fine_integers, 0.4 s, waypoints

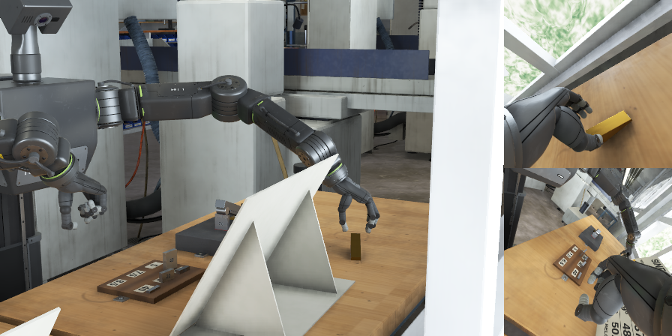R 454 -220 176, -1 5 -100, -10 99 6, 11, tips 15 22 91, 14 56 91, 6 36 62, -8 33 55, -18 33 50. L 672 406 62, 0 0 -100, -88 -47 0, 39, tips 12 -14 104, 18 -65 105, 3 -65 105, -11 -66 102, -23 -67 92. Base. Camera 1404 -1067 525, -56 81 -19, 82 57 -1
45361,-21953,17578,1518,-31314,-867,1103,1451,2247,9083,1439,5615,9147,557,3605,6210,-840,3347,5521,-1816,3319,4964,67163,40617,6237,26905,-16196,-34,3862,1237,-1364,10424,1791,-6488,10542,289,-6485,10511,-1088,-6596,10174,-2298,-6692,9181,0,0,0

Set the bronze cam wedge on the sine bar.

45351,-21955,17581,1518,-31314,-865,1157,1457,2251,9090,1440,5618,9143,557,3608,6222,-841,3343,5453,-1782,3323,4890,67057,40424,4065,26903,-16200,-35,2858,1237,-1864,10424,1791,-5988,10542,289,-5985,10511,-1088,-6096,10174,-2298,-6192,9181,8,-11,0
